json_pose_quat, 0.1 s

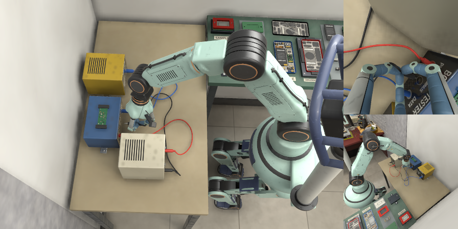R 495 35 848, 8 22 -97, 98 17 12, 2, tips 0 -8 132, 9 4 132, -8 2 132. Base. Camera 324 506 1995, 4 -42 -91, -99 -15 3
{"arm": {"position": [0.495, 0.035, 0.848], "rotation": [0.038, -0.636, -0.763, -0.112], "gripper": 0.002, "thumb": [0.000, -0.008, 0.132], "index": [0.009, 0.004, 0.132], "middle": [-0.008, 0.002, 0.132]}, "base": [0.000, 0.000, 0.000]}

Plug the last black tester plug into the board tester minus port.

{"arm": {"position": [0.497, 0.035, 0.839], "gripper": 0.000, "thumb": [0.000, -0.005, 0.129], "index": [0.002, 0.000, 0.128], "middle": [-0.001, 0.001, 0.128]}}
